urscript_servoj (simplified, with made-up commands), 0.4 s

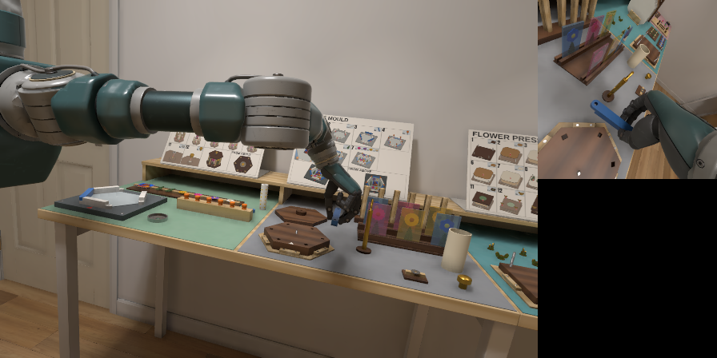R joints 111 77 -116 90 -117 84 -89, 505 -532 98, -2 10 -99, 23 -97 -10, 12, tips 16 31 125, 24 59 125, 6 57 126, -10 41 59, -21 40 53. Torso joints 659. Base. Camera -257 -688 334, 89 41 -20, 44 -89 10
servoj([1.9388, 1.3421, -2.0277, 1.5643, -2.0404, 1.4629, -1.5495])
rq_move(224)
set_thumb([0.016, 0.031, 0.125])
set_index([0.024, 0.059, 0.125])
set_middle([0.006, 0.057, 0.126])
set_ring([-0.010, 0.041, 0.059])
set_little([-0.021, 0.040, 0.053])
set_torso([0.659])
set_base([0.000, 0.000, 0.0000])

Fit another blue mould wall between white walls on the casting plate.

servoj([1.9383, 1.4236, -1.9694, 1.9402, -2.0722, 1.4088, -1.7475])
rq_move(255)
set_thumb([0.016, 0.042, 0.122])
set_index([0.023, 0.054, 0.124])
set_middle([0.006, 0.051, 0.123])
set_ring([-0.010, 0.042, 0.056])
set_little([-0.021, 0.041, 0.051])
set_base([0.000, 0.000, 0.0001])
